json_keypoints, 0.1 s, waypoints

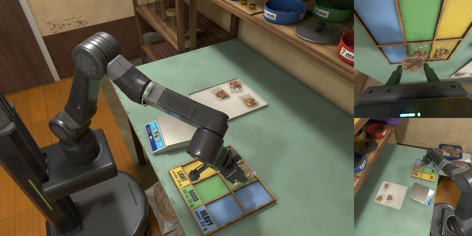R 508 -491 86, 56 1 -83, -1 100 0, 57. Base. Camera 161 -865 781, 28 68 -68, 90 -42 -5
{"arm": {"points": [441.0, -492.5, 186.0, 508.4, -530.0, 86.3, 507.4, -452.8, 86.5]}, "base": [0.0, 0.0, 0.000]}

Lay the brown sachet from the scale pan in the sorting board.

{"arm": {"points": [455.9, -533.5, 175.8, 519.9, -570.4, 74.2, 519.7, -496.2, 74.3]}, "base": [-0.7, -0.5, 0.000]}
